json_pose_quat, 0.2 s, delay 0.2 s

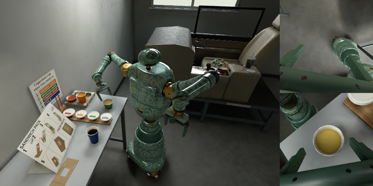R 243 -360 113, -3 50 -86, 100 6 0, 110. L 353 448 372, 0 0 -100, 0 -100 0, 110. Base. Camera 955 739 1072, -60 -55 -58, -68 73 1
{"right": {"position": [0.243, -0.360, 0.113], "rotation": [0.191, -0.663, -0.702, -0.177], "gripper": 0.110}, "left": {"position": [0.353, 0.448, 0.372], "rotation": [0.000, -1.000, -0.001, 0.002], "gripper": 0.110}, "base": [0.000, 0.000, 0.000]}

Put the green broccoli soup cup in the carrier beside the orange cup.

{"right": {"position": [0.244, -0.357, 0.107], "rotation": [0.192, -0.662, -0.702, -0.178]}}
